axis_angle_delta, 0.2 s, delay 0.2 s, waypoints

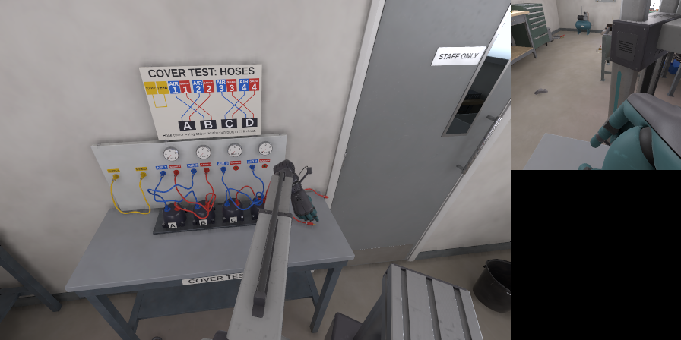R 52 -609 1003, -50 -32 -81, -45 89 -8, 8, tips 15 29 122, 15 67 123, 6 36 87, -9 31 78, -19 32 71. Base. Head -64 35. Camera -10 90 1696, 35 -74 -58, -90 -43 0

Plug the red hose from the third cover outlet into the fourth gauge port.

position: -0.2 0.0 0.0; rotation: 0.60 -0.46 -0.65 0.1; gripper: 0.8; thumb: 0.0 -0.1 0.0; index: 0.0 -0.1 -0.1; middle: 0.1 0.0 0.0; ring: 0.0 0.0 -0.1; little: 0.1 0.0 0.0
base: 1.6 -2.5 0.0
